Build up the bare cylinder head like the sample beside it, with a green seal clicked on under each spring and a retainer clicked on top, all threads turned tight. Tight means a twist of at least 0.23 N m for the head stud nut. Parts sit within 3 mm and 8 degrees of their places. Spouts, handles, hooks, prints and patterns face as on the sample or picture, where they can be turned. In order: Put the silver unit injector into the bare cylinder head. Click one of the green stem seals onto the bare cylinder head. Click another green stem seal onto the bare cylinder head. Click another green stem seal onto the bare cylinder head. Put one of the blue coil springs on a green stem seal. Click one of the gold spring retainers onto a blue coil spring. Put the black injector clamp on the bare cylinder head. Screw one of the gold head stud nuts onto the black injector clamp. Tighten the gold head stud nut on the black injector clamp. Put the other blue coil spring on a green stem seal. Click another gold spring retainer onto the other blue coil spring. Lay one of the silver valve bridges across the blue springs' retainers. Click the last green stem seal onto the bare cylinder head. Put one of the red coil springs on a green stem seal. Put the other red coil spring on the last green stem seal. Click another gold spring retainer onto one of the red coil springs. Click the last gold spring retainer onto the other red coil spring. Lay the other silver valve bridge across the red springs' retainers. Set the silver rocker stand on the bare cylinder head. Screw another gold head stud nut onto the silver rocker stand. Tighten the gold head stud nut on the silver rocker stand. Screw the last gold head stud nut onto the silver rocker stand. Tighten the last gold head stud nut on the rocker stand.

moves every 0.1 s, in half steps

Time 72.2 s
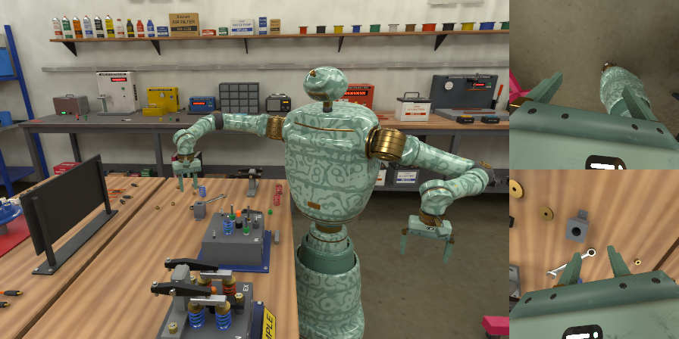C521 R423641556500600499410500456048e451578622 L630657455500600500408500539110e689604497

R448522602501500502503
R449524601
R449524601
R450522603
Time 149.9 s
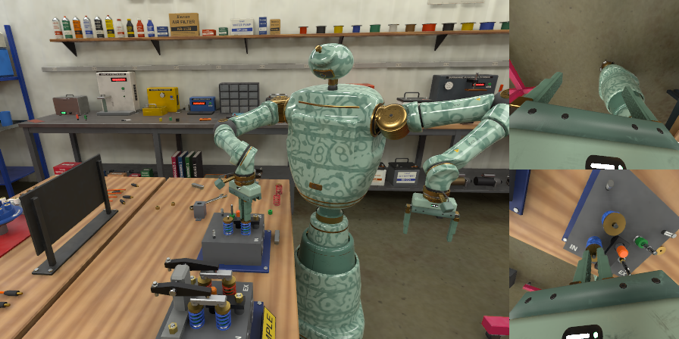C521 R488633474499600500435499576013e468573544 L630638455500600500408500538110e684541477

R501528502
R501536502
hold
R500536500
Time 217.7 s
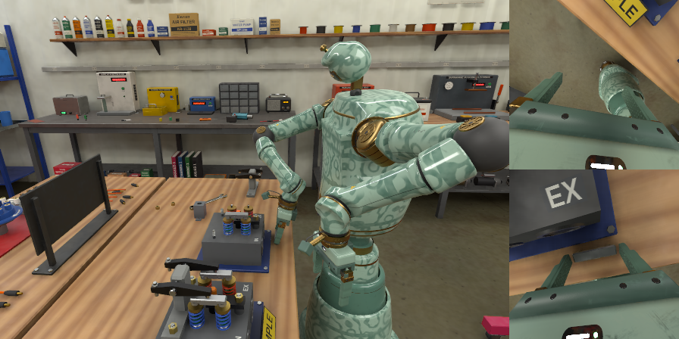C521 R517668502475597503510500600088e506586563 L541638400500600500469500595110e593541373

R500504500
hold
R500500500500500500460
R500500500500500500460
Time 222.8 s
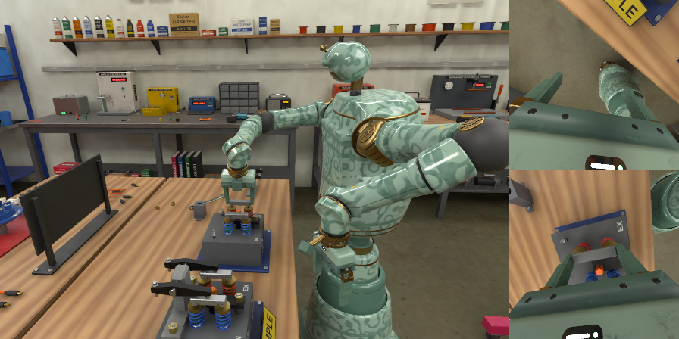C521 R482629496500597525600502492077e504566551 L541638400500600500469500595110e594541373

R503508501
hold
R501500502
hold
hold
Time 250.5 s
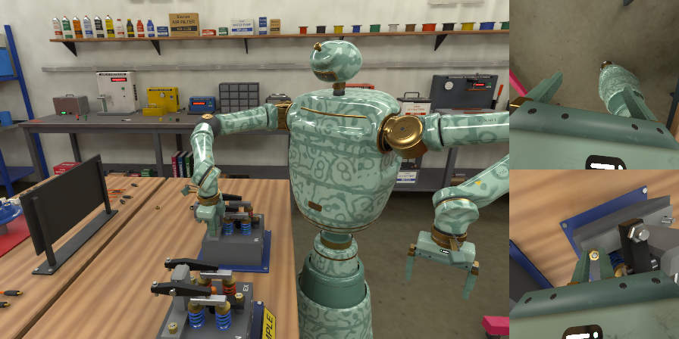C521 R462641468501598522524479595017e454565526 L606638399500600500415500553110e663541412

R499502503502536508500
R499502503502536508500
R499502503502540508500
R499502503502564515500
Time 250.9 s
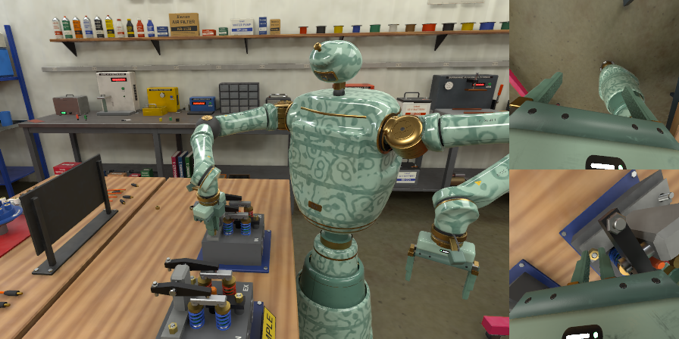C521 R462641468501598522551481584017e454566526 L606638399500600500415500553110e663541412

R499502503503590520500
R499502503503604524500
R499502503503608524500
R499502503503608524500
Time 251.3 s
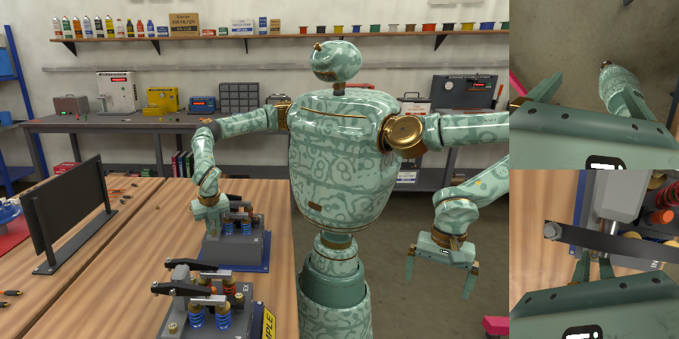C521 R462641468500598522596494526017e454570527 L606638399500600500415500553110e663541412

R499502503502606522500
R498502501503590520500
R497502502502570515510e503530505
R497502502502540511508
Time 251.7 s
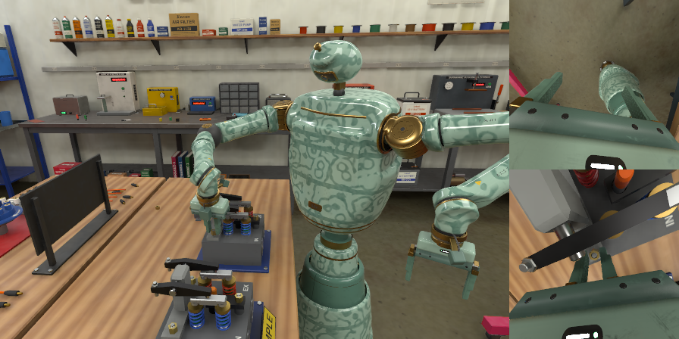C521 R462641469502597523594506467025e454574528 L606638399500600500415500553110e663541412

R497502502500516504500
hold
hold
hold
hold
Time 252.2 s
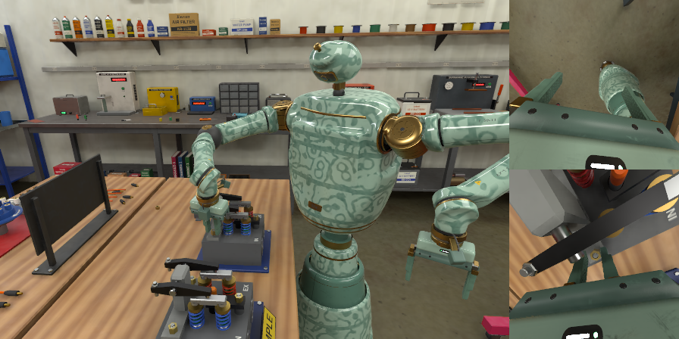C521 R461641469501597523593507465025e455576528 L606638399500600500415500553110e663541412

R502500499499454491500
R503500501497410480500
R501498502497390476500
R500498500499388475500
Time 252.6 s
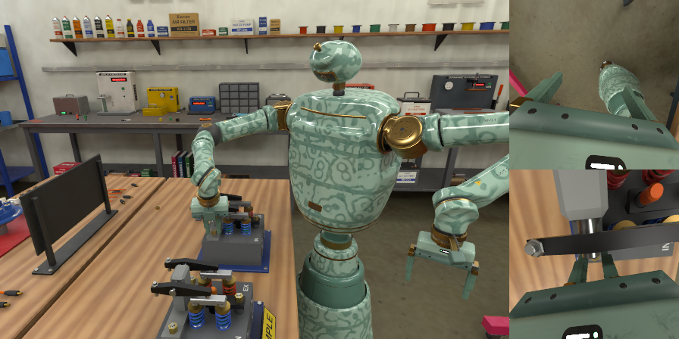C521 R462641469501597522599496515025e454573527 L606638399500600500415500553110e663541412

R500500500499386475500
R500500500499388475500
R500498500498388473500
R502498499498388473500
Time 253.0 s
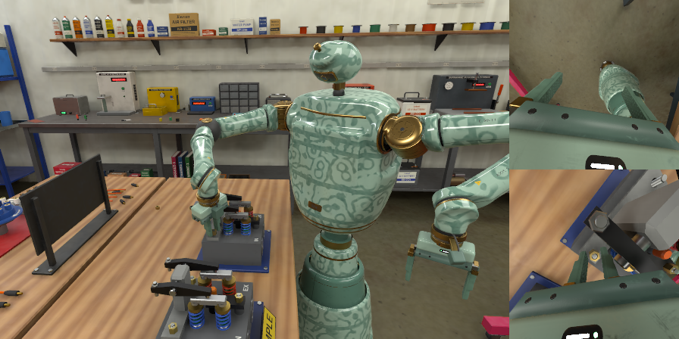C521 R461641469501597523555480581025e454568526 L606638399500600500415500553110e663541412

R502498499497388476500
R501500502497388476500
R501498502498386473500
R500500500498388473500
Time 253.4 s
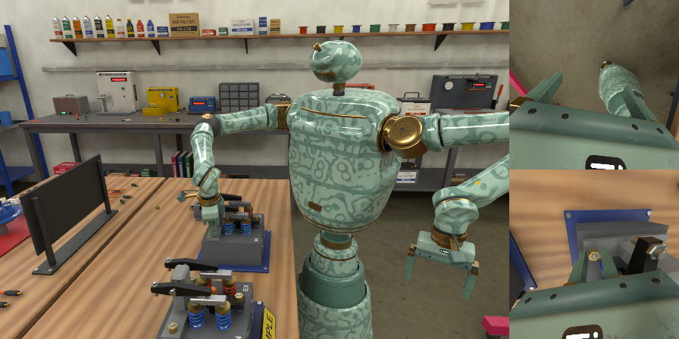C521 R462641469501597523475478594025e454564525 L606638399500600500415500553110e663541412

R500500500497388476500
R501500502497386476500
R503498501499386475500
R500498500498388473500
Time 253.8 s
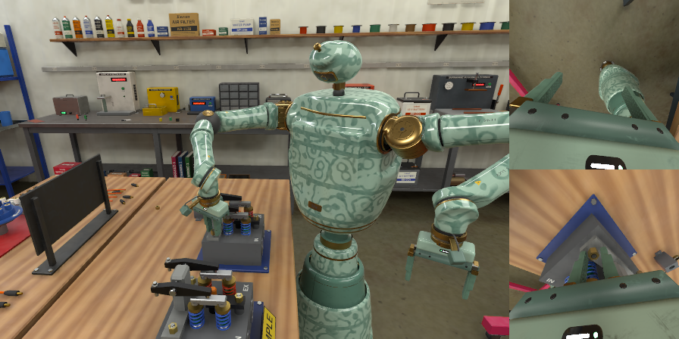C521 R462641469501597523417488554025e455561524 L606638399500600500415500553110e663541412

R500500500498388473500
R500498500496388474500
R500498500497388476500
R500500500497388476500
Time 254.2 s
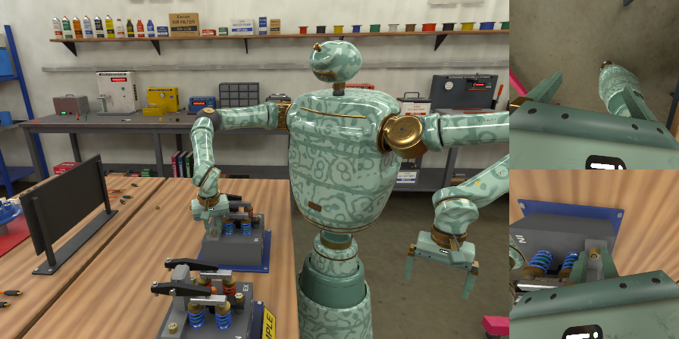C521 R462641469501597522406508467025e455558523 L606638399500600500415500553110e663541412

R500500500499388475500
R501498502499388475500
R501498502499388475500
R502500499499390475500
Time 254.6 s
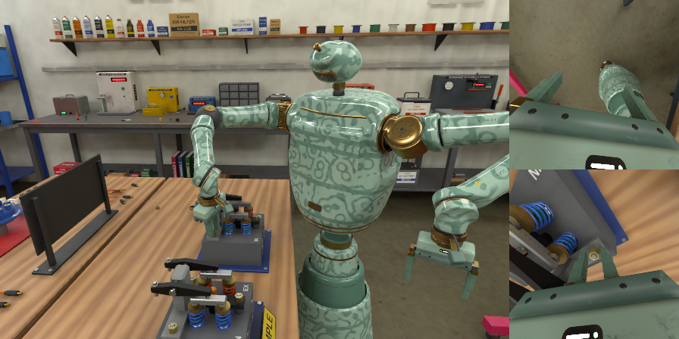C521 R462641469501597523461521410025e456556522 L606638399500600500415500553110e663541412

R500500500498404478500
R500500500498426482500
R501498502499458491500
hold
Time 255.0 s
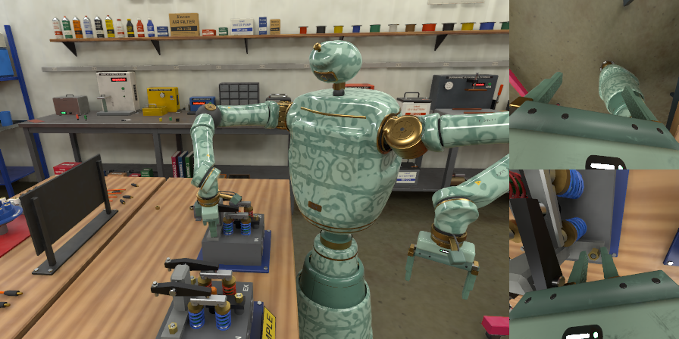C521 R462641469501597523515522404025e456555521 L606638399500600500415500553110e663541412

hold
R500500500500500500486
hold
hold
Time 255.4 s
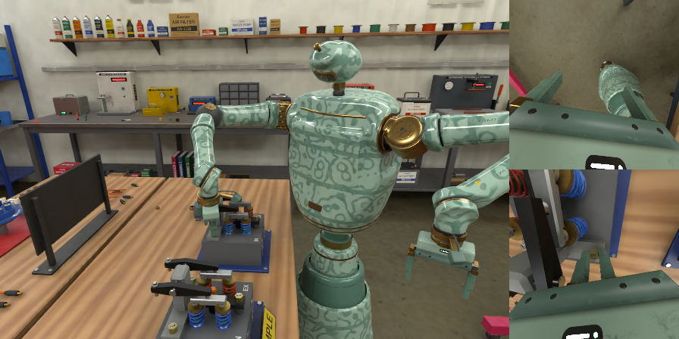C521 R462641469500597523517522404018e456555521 L606638399500600500415500553110e663541412

hold
R500500500500502500492
hold
hold
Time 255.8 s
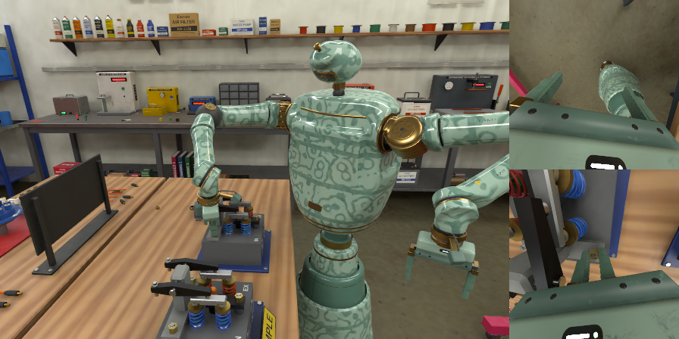C521 R462641469501598522516522404018e456555521 L606638399500600500415500553110e663541412

R498500501504542510500
R498500501504584518500
R498500501503606524500
R499500503503606524500
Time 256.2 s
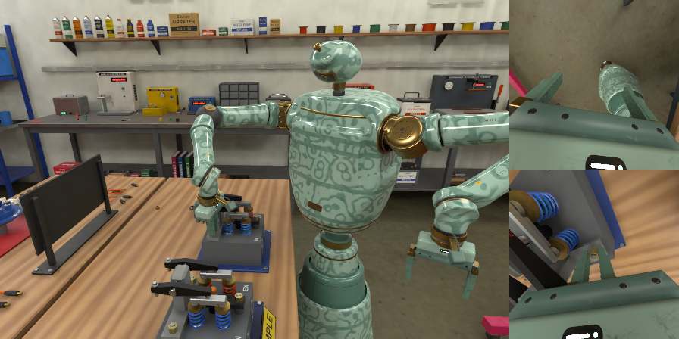C521 R462641468501598522458520412017e456556522 L606638399500600500415500553110e663541412

R499500503503606524500
R499502503503606524500e498516504
R499502503503606524500
R499502503505606523504
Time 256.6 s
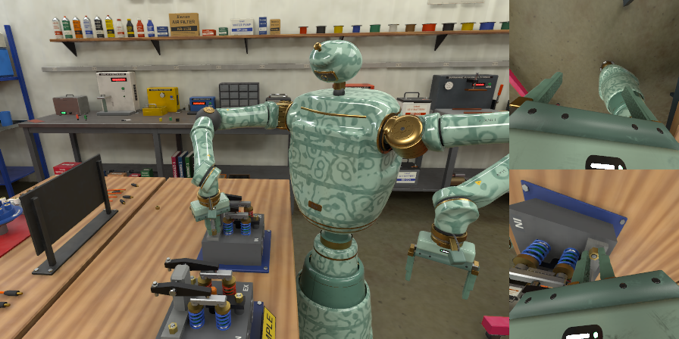C521 R462641468501598522406508466017e455558523 L606638399500600500415500553110e663541412

R499502503505608523500
R499502503503606524500
R499502503501606525500
R499500503501606525500
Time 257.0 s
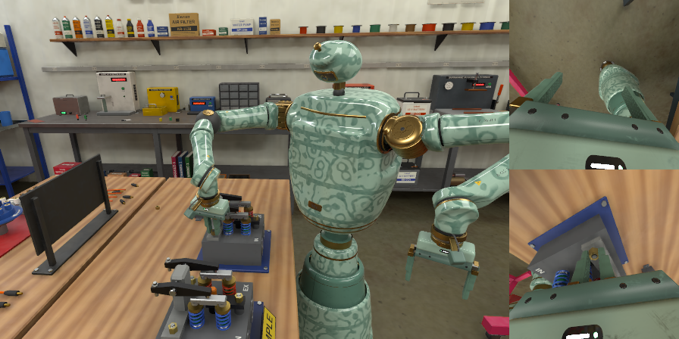C521 R462641468501597522405494532017e455561524 L606638399500600500415500553110e663541412

R499500503503606524500
R499500503504606526500
R499500503504608526500
R499502503504606526500
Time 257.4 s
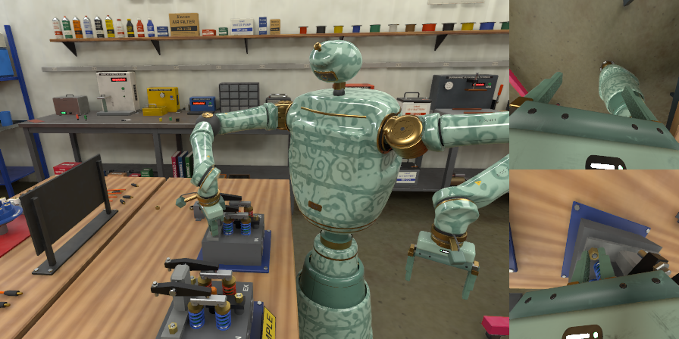C521 R462641468501598522465480592017e454564525 L606638399500600500415500553110e663541412

R499502503504606526500
R499502503503606524500
R499502503503606524500
R499502503505608523500
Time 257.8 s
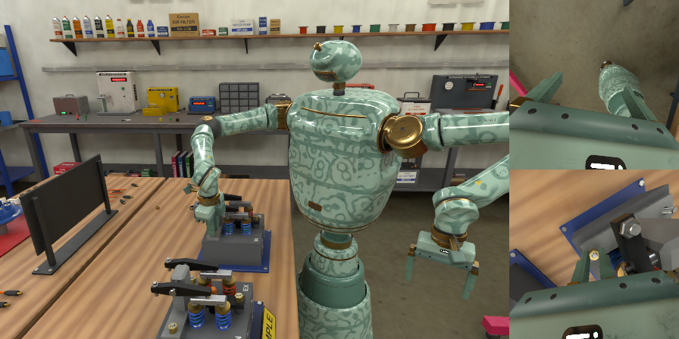C521 R462641468501598522541480589017e454567526 L606638399500600500415500553110e663541412

R499502503505608523500
R499502503503606524500e501530506
R499502503503606524500
R499504503502608522500
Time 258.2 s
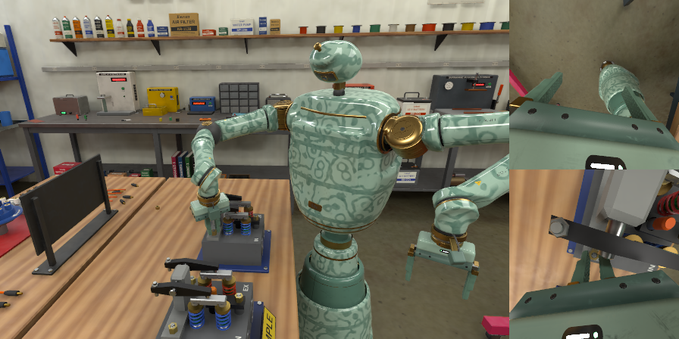C521 R462641468501597522594492534017e454572527 L606638399500600500415500553110e663541412

R498504501502608522500
R497504502503604524500
R497504502504588521500
R497502502502568518510e510548508
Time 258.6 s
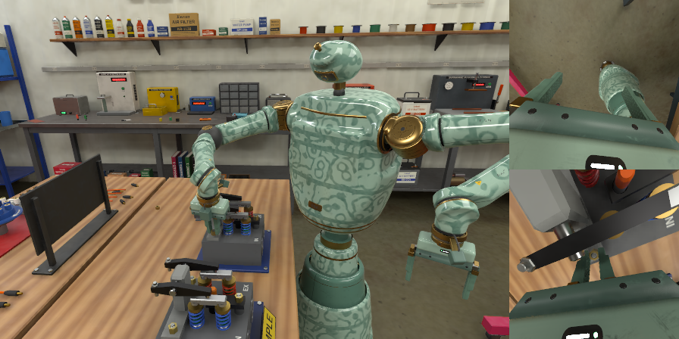C521 R462641468501597523594506467017e455576528 L606638399500600500415500553110e663541412

R495502503500540512508
hold
hold
R500498500500500500500
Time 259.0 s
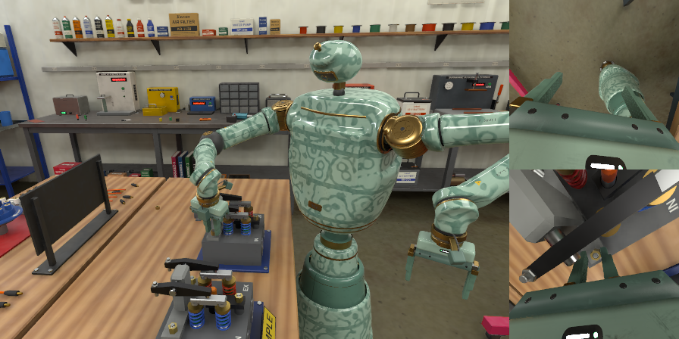C521 R462641469501597523589510456025e456582529 L606638399500600500415500553110e663541412

hold
R500500500
hold
hold
R501500502499454491500e499498498
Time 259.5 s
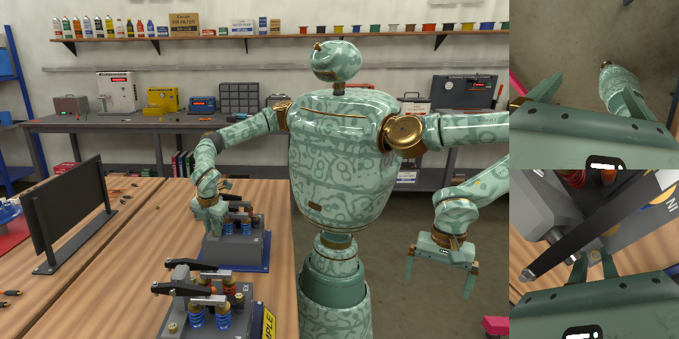C521 R461642469501597523590509458025e456582529 L606638399500600500415500553110e663541412

R501498502499410479500
R500498500499388475500
R502498499498388473500
R502500499498388473500
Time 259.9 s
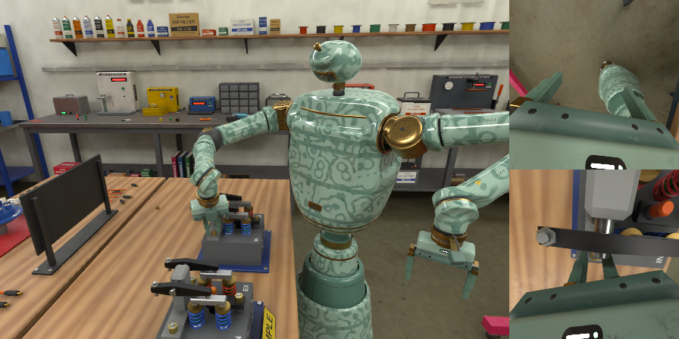C521 R462642469501597523593490535025e455578528 L606638399500600500415500553110e663541412

R500500500497386476500
R500500500497388476500
R501498502499388475500
R501498502499388475500
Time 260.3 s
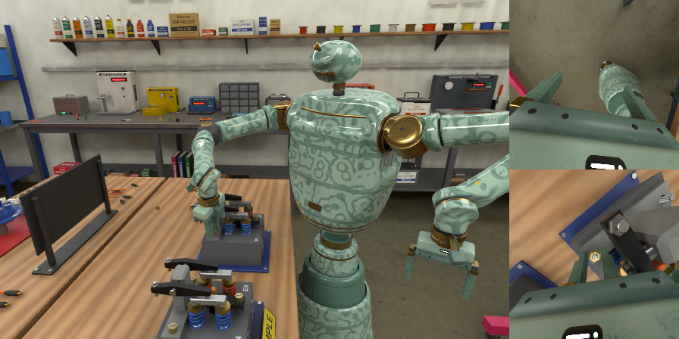C521 R461642469501597523546479586025e454573527 L606638399500600500415500553110e663541412

R502498499498386473500
R502498499498388473500
R500500500497388476500
R500500500497388476500
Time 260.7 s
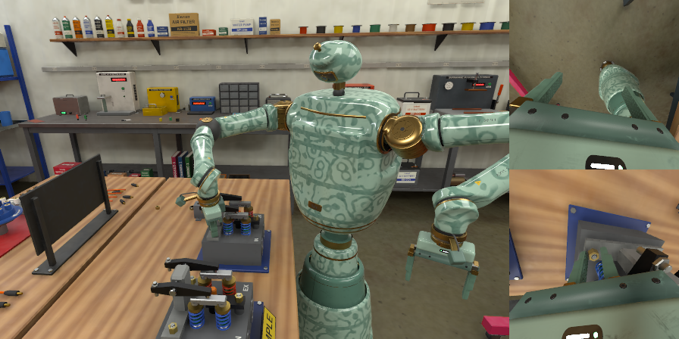C521 R461642469501597523456480587025e454568526 L606638399500600500415500553110e663541412

R500498500498386473500
R503498501498386473500
R501500502497388476500
R501500502499388475500
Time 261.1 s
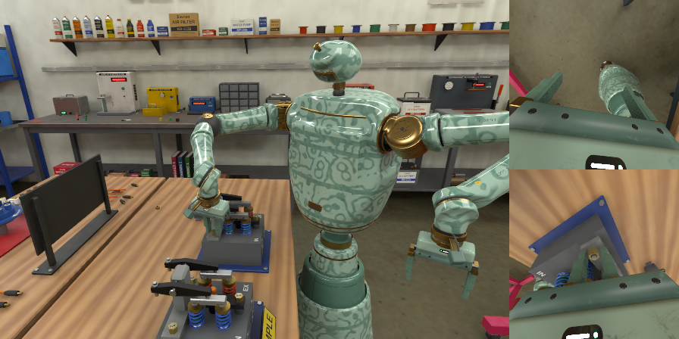C521 R462642469501597523407492536025e454564525 L606638399500600500415500553110e663541412

R500498500499388475500
R500498500498388473500
R500500500498388473500
R502500499496388474500
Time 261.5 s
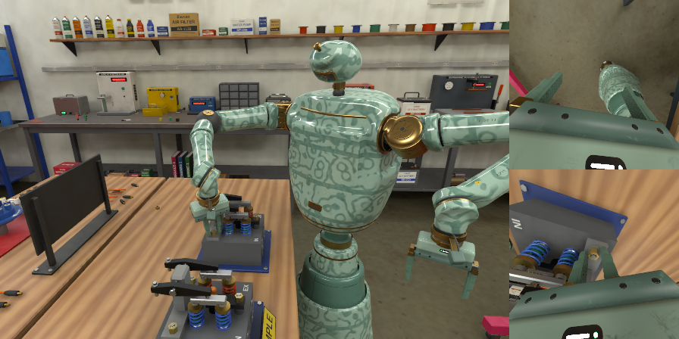C521 R461642469501597523415513449025e455561524 L606638399500600500415500553110e663541412

R503500501497386476500
R500498500497386476500
R500498500499390475500
R500500500498406478500
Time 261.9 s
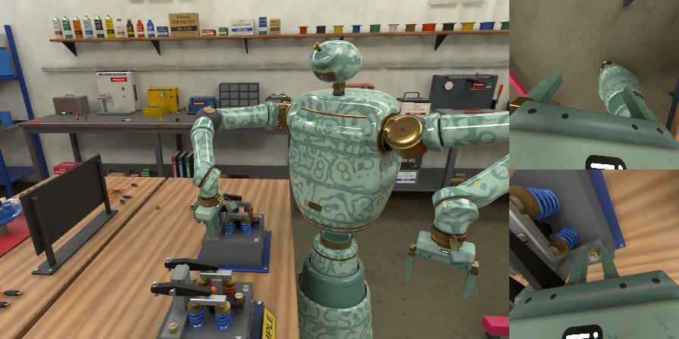C521 R462642469501597523479522405025e455558522 L606638399500600500415500553110e663541412

R501498502500426484500
R501498502499458491500
hold
R500500500
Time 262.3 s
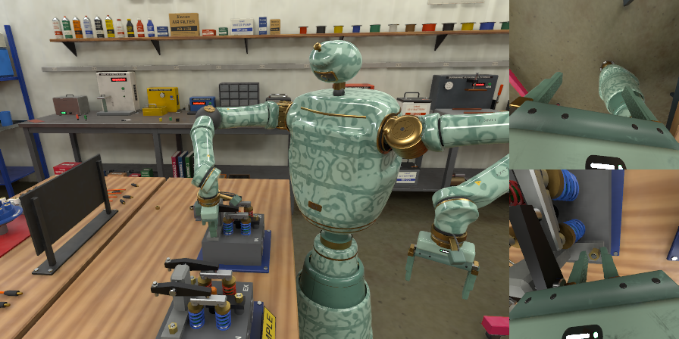C521 R462641469501597522506522403025e455557522 L606638399500600500415500553110e663541412

R500500500500500500486
hold
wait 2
R501500502502500499492
hold
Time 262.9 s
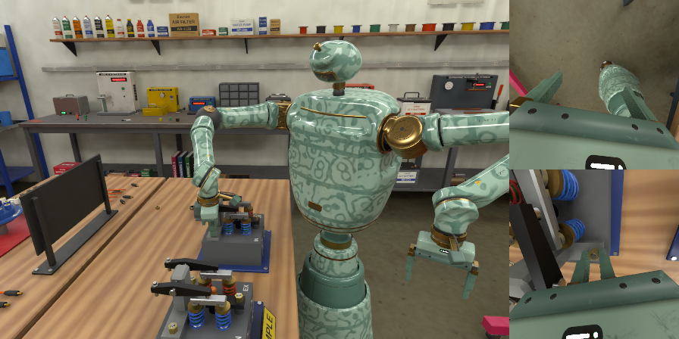C521 R462641469501598522506522403018e455557522 L606638399500600500415500553110e663541412

hold
R501500502502546511500
R501500502503590520500
R501500502503610524500e498518504
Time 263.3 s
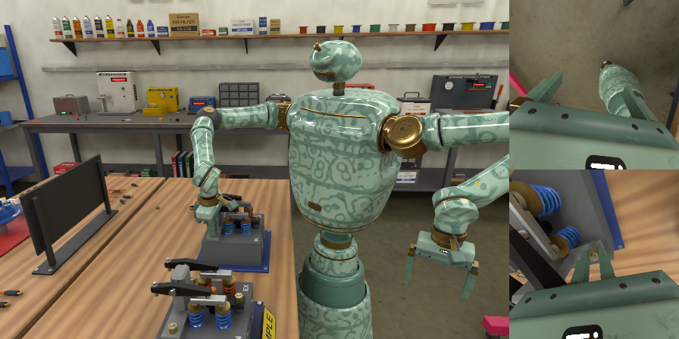C521 R462641469501598522475521406018e455558523 L606638399500600500415500553110e663541412

R501500502504612526500
R499500503504614526500
R499500503503614524500
R499502503503614524504
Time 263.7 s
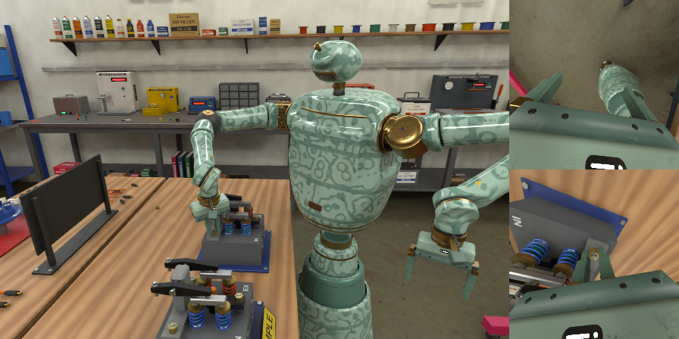C521 R462641468501597522407509464017e455561524 L606638399500600500415500553110e663541412

R499502503503612524500
R498502501503614524500
R498502501502614527500
R498500501502612527500
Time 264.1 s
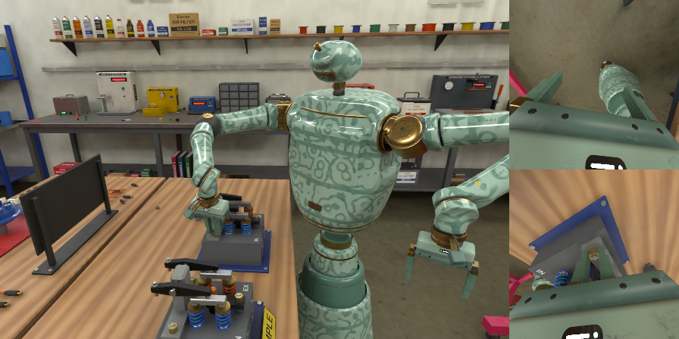C521 R462642468502597522410492543017e454564525 L606638399500600500415500553110e663541412

R498500501503612528500
R498500501503614528500
R498500501503612528500e500524504
R498500501504612526500
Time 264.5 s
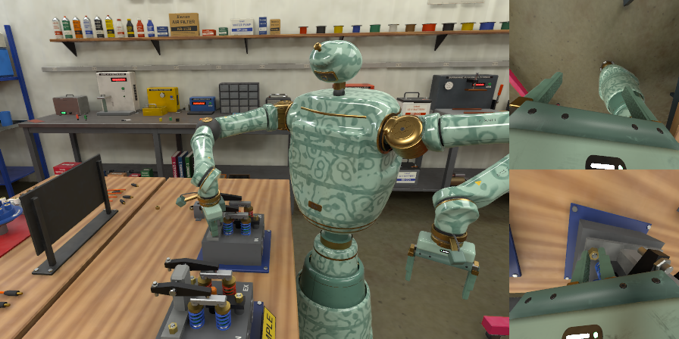C521 R462641468501598522471479594017e454568526 L606638399500600500415500553110e663541412

R498500504504612526500
R498502504504614526500
R498502504504614526500
R498502504504614526500
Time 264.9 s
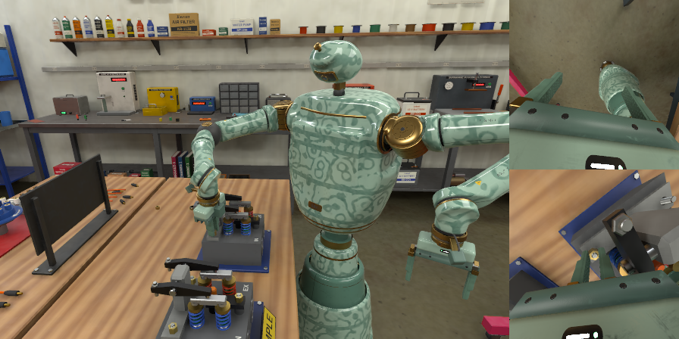C521 R462641468501598522543480588017e454573527 L606638399500600500415500553110e663541412

R498502504504614526500
R498502504504612526500
R498504504504612526500
R497504502502612527500
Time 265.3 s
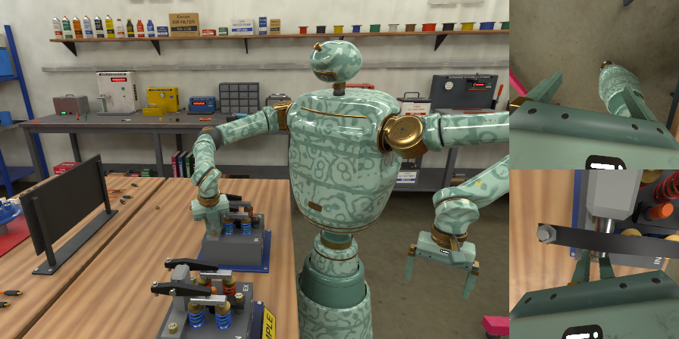C521 R462641468501597523596493528017e455577528 L606638399500600500415500553110e663541412

R497504502501610525500
R497504502502596522500
R495504503502574518510e507526503
R495502503500542512508
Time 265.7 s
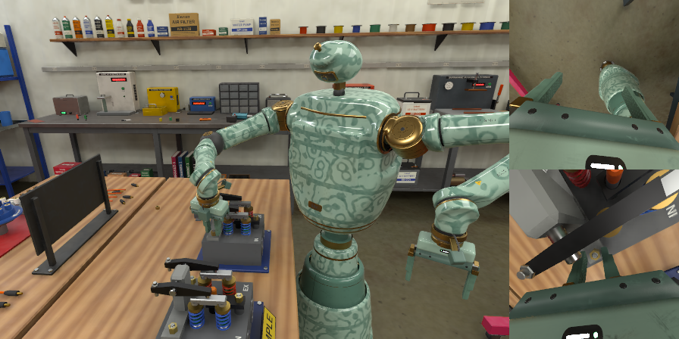C521 R462642469501597523590509458027e456582529 L606638399500600500415500553110e663541412

R498502501500516504500
hold
R500498500
hold
hold
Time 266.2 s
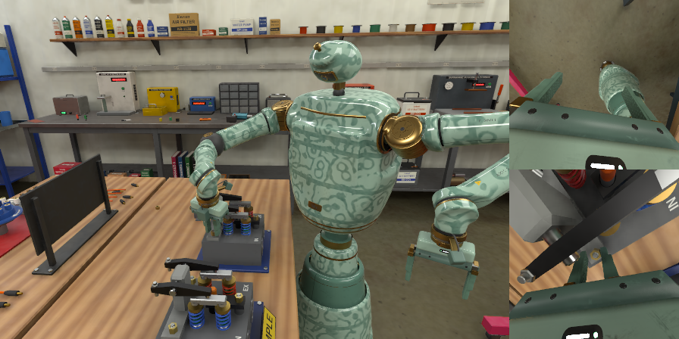C521 R461642469501597523589510455025e456583529 L606638399500600500415500553110e663541412

hold
R501500502498454489500
R501500502497410480500
R500498500497388476500
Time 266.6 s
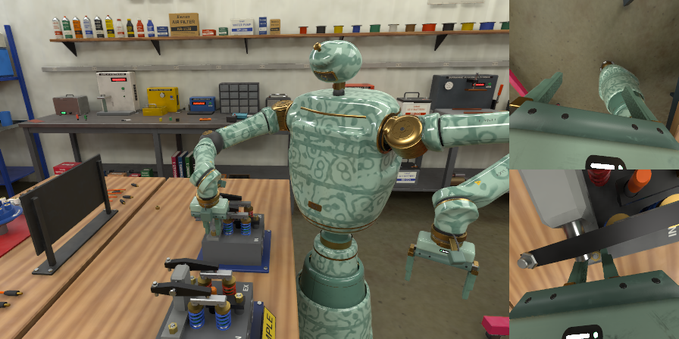C521 R462642469501597522600500495025e456581529 L606638399500600500415500553110e663541412

R502498499499388475500
R500498500499388475500
R500500500499386475500
R501500502499388475500
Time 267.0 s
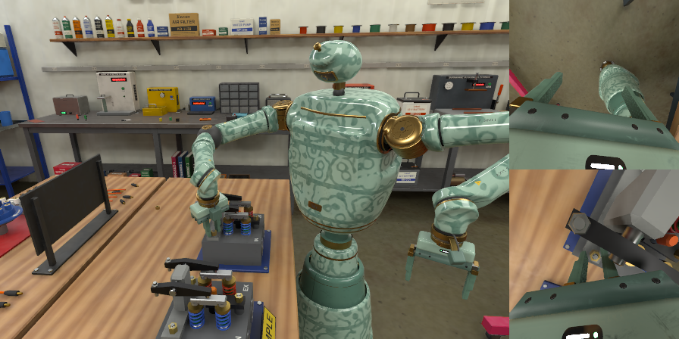C521 R461642469501597523578485560025e455575528 L606638399500600500415500553110e663541412

R503498501498388473500
R502498499498388473500
R500498500497388476500
R500500500497388476500
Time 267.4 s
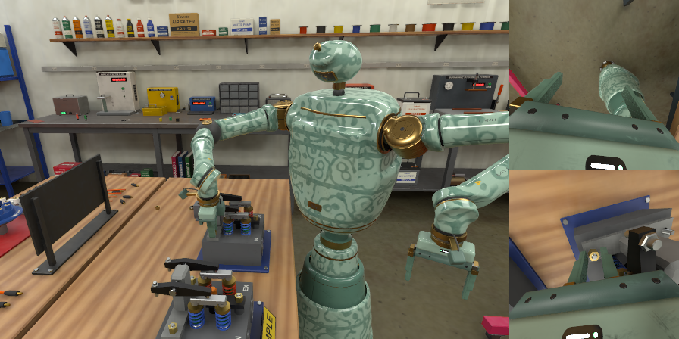C521 R462642469501597523507477597025e454571527 L606638399500600500415500553110e663541412

R501500502499388475500
R502498499499388475500
R502498499498388473500
R500498500496388474500
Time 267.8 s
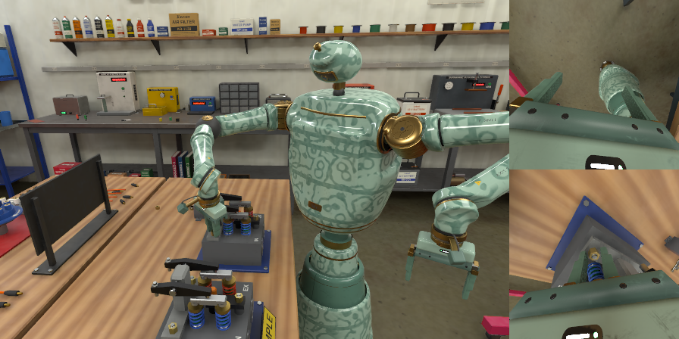C521 R462642469501597523424486563025e454566525 L606638399500600500415500553110e663541412

R499500503496388474500
R501500502499386475500
R502500499499388475500
R502498499499388475500
